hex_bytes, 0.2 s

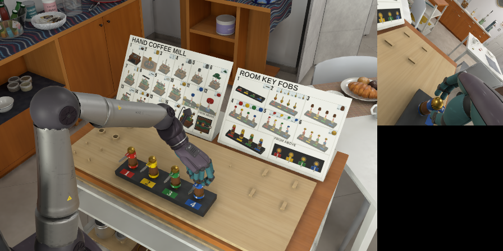R 19 840 816, 0 100 -1, 87 0 -50, 29, tips 15 25 124, 24 69 125, 6 69 125, -10 41 66, -21 39 59. Base. Camera 1783, -1 61 79, 100 1 0

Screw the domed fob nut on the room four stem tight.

7FF8037FD7FE801622B2D800800800800800800800800800800800800800800800800800800
